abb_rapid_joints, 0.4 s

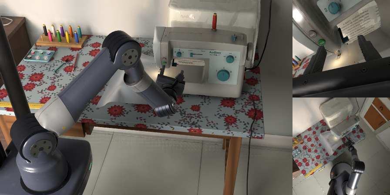R joints -44 66 82 -52 -69 -140, 400 552 164, -1 100 0, 97 1 -26, 66. Torso joints 482. Camera 571 -722 1077, -17 76 -63, 98 18 -5
MoveAbsJ [-43.8,65.6,82.1,-51.6,-68.7,-140.1], vmax, fine, tool0;
g_MoveTo 66.4;
Set_torso [481.9];

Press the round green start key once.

MoveAbsJ [-45.3,65.7,80.3,-50.7,-67.0,-139.5], vmax, fine, tool0;
